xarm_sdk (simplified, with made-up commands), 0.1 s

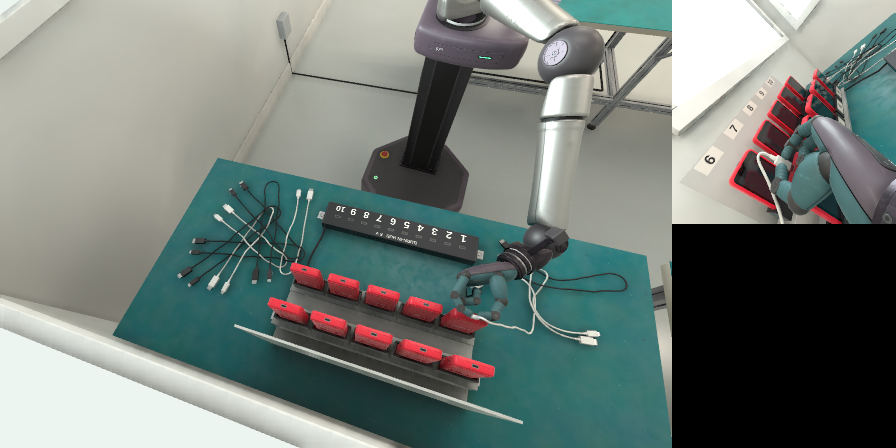R 814 187 152, 100 1 -6, 1 -100 0, 2, tips 19 34 107, 18 56 109, 7 45 63, -10 43 56, -22 42 51. Base. Camera 985 17 754, -41 -21 -89, -35 93 -6
arm.set_servo_cartesian([814.3, 187.2, 152.3, 179.9, -86.5, 0.8])
arm.set_gripper_position(16)
arm.move_thumb(19.1, 34.0, 107.0)
arm.move_index(18.5, 56.4, 109.5)
arm.move_middle(6.6, 45.3, 62.8)
arm.move_ring(-9.8, 42.9, 56.2)
arm.move_little(-21.9, 42.0, 51.1)
base.move(0.0, 0.0, 0.0)

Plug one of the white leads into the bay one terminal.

arm.set_servo_cartesian([812.7, 187.7, 151.5, 198.0, -88.0, -17.3])
arm.set_gripper_position(0)
arm.move_thumb(20.1, 54.2, 94.5)
arm.move_index(22.9, 36.7, 95.1)
arm.move_middle(6.6, 44.6, 62.5)
arm.move_ring(-9.9, 43.1, 56.1)
arm.move_little(-21.6, 42.0, 51.2)
